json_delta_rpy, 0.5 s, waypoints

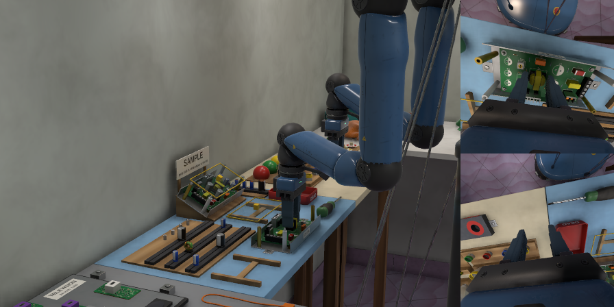R 370 -305 119, 0 0 -100, -9 100 0, 45. L 341 76 38, 0 0 -100, -9 100 0, 37. Base. Camera -392 1637 650, 49 -84 -24, -86 -50 -1

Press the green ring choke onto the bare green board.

{"left": {"position": {"x": 9.4, "y": 15.7, "z": 38.0}}, "base": {"forward": 0.0, "left": 0.1, "turn_left": 0.0}}
